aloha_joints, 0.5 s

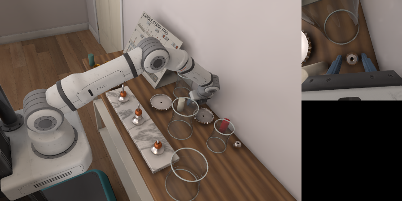R joints 3 65 66 31 51 76, 757 49 17, 6 40 -92, 99 -16 0, 54. Torso joints 480. Base. Camera 117 -595 865, 36 62 -70, 89 -45 6
[0.057, 1.136, 1.147, 0.539, 0.889, 1.324, 0.49, 0.480, 0.000, 0.000, 0.000]

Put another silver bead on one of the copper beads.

[0.057, 1.137, 1.145, 0.539, 0.889, 1.324, 0.25, 0.480, 0.000, 0.000, 0.000]
